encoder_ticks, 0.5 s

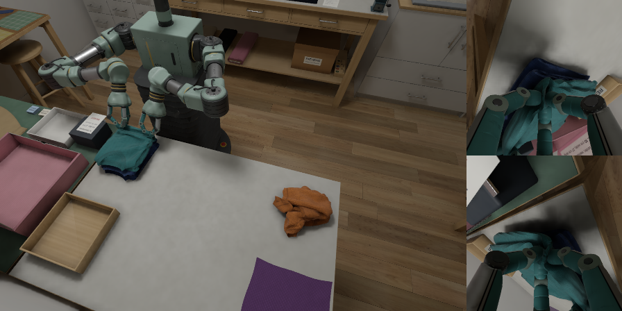R joints 85 30 -83 143 101 -129 32, 431 -83 73, 57 9 -82, -45 87 -21, 5, tips 0 -10 144, 5 8 143, -12 1 144. L joints 95 27 -95 141 -161 114 134, 434 64 73, 57 -12 -82, 47 86 21, 3, tips 0 9 142, 10 -5 142, -8 -4 142. Torso joints 260. Base. Camera 983 616 863, -56 -18 -81, -30 95 0
3010,2386,1101,3671,3201,578,2414,5,0,-10,144,5,8,143,-12,1,144,3126,2360,970,3651,211,3340,3571,3,0,9,142,10,-5,142,-8,-4,142,260,0,0,2048

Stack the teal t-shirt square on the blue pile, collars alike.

3004,2385,1092,3678,3194,575,2426,25,0,14,127,-21,-12,118,21,-12,118,3121,2358,962,3657,201,3344,3576,19,0,-10,129,-18,10,120,18,10,121,260,0,0,2048
